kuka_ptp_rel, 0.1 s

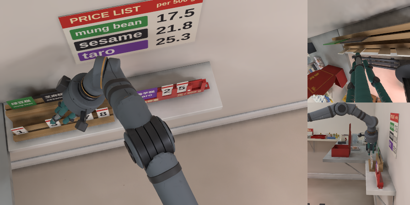R joints -30 20 63 57 21 66 -54, 702 327 112, 7 55 -83, 44 -77 -47, 29. Torso joints 792. Base. Camera 247 193 1300, 33 -11 -94, -31 -95 1

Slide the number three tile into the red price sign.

PTP_REL {A1 0.12, A2 -0.59, A3 1.05, A4 -1.21, A5 -0.02, A6 -0.15, A7 0.56}
